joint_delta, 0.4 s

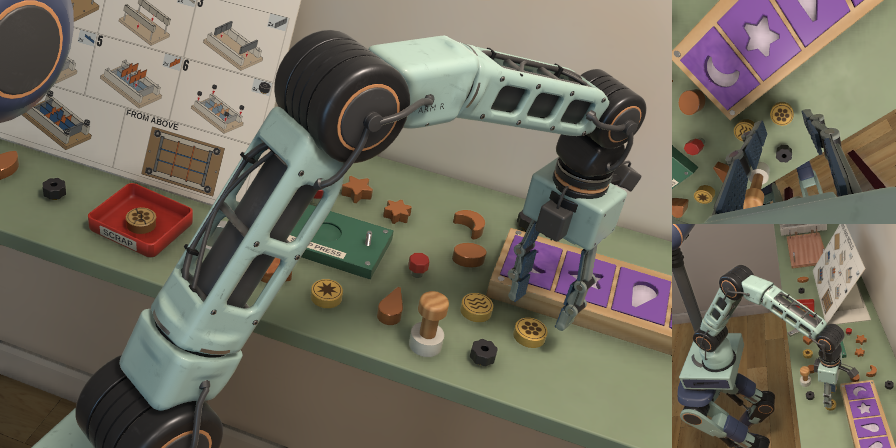R joints 20 28 -9 84 4 70 -17, 509 -234 998, -1 0 -100, -21 -98 0, 59. Torso joints 293. Camera -412 -400 1794, 70 36 -62, 51 -85 9

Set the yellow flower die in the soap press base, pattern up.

R498502500517499477501500
